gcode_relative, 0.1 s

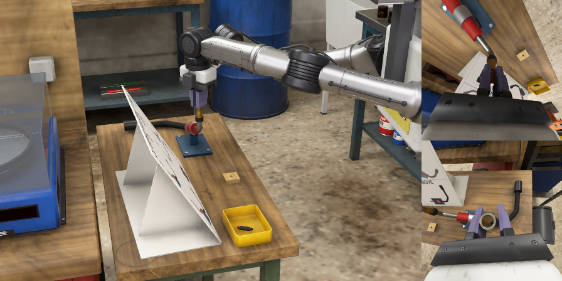R 665 -253 201, 76 31 -56, 38 -93 0, 24. L 645 -56 193, 0 0 -100, -71 70 0, 9. Base. Camera 729 1470 829, -7 -89 -45, -100 8 -1

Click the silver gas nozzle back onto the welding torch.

T1 G91 G1 X0.0 Y0.0 Z0.0 A0.0 B0.0 C0.0 S0.0
T2 G91 G1 X0.0 Y0.0 Z0.0 A0.0 B0.0 C-12.0 S0.5
